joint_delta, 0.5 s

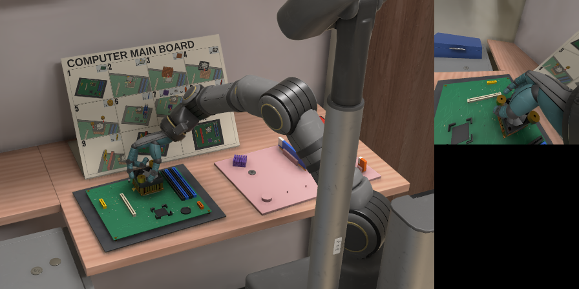R joints -35 36 -21 85 68 58 -57, 485 305 942, -38 33 -87, 65 76 0, 20, tips 13 16 104, 12 62 105, 6 37 62. Torso joints 503. Base. Camera -779 674 1831, 78 -34 -52, -40 -92 1

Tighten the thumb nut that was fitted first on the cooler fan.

R560636536267434710447499t500500500i500500500m500500500 B500500500
